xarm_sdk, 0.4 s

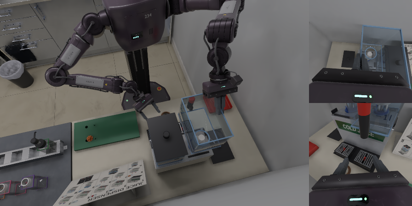R 479 -95 163, 74 30 -60, 37 -93 0, 74. L 690 103 473, 61 -10 -79, -16 -99 0, 3. Base. Camera 856 -222 1068, -44 16 -88, 39 92 -2
right.set_servo_cartesian([478.6, -94.8, 163.4, -179.8, -53.0, 21.9])
right.set_gripper_position(572)
left.set_servo_cartesian([690.2, 103.3, 473.1, -179.9, -38.2, -9.1])
left.set_gripper_position(21)
base.move(0.0, 0.0, 0.0)

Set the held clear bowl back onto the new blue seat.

right.set_servo_cartesian([472.6, -115.4, 158.6, -179.7, -53.0, 22.2])
left.set_servo_cartesian([690.1, 106.0, 419.2, -180.8, -38.1, -8.6])
left.set_gripper_position(0)
base.move(0.0, 0.1, 0.0)
